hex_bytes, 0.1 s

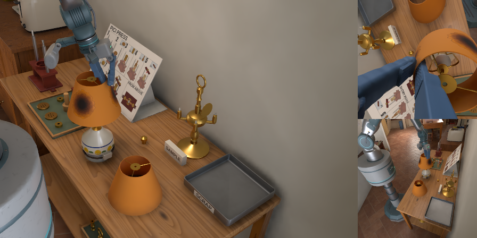R -193 639 1034, 32 95 0, -95 32 3, 4. Base. Camera 948, 4 59 80, 100 -7 0

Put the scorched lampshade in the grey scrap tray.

8007AB6F5800800800FEF800800800
